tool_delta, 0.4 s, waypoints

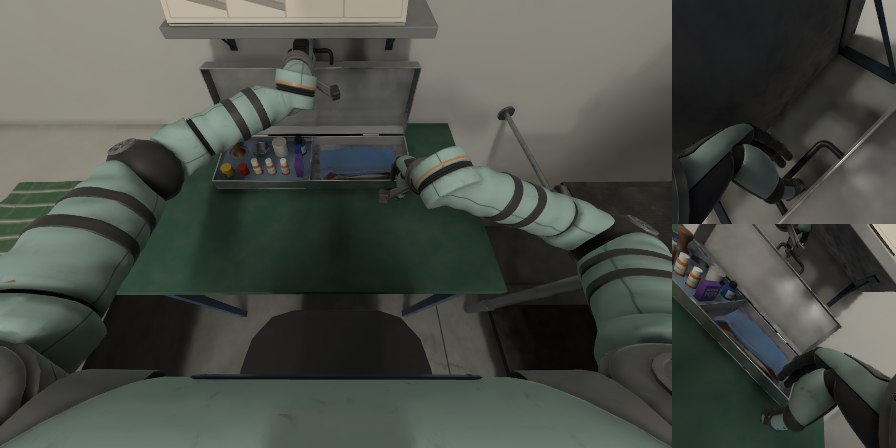R 140 414 319, 0 99 10, 0 -10 99, 39, tips 12 13 104, 18 65 105, 3 66 105. L -66 289 627, -1 61 79, 0 79 -61, 25, tips 13 -20 104, 18 -58 106, 4 -58 106. Base. Head 0 54. Camera 547, 0 88 47, 100 0 0

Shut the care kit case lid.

R500500500500500500501t500500500i500500500m500499500 L500480531501500500501t500501500i500500500m500500500 B500500500
